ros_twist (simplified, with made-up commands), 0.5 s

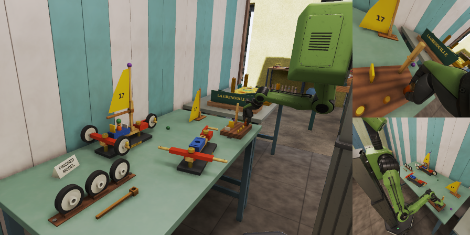R 418 -365 49, 0 0 -100, 76 -65 0, 7, tips 15 31 124, 16 62 125, 6 44 67, -10 41 58. Base. Camera -93 942 493, 60 -74 -31, -77 -64 3

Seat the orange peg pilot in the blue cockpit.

twist: {linear: {x: -0.004, y: 0.012, z: 0.056}, angular: {x: -0.02, y: 0.00, z: -0.07}}
gripper: {position: 0.000}
thumb: {thumb_x: 0.000, thumb_y: 0.000, thumb_z: 0.000}
index: {index_x: 0.000, index_y: 0.000, index_z: 0.000}
middle: {middle_x: 0.000, middle_y: 0.000, middle_z: -0.006}
ring: {ring_x: 0.000, ring_y: 0.002, ring_z: -0.002}
cmd_vel: {linear: {x: 0.000, y: 0.000}, angular: {z: 0.000}}
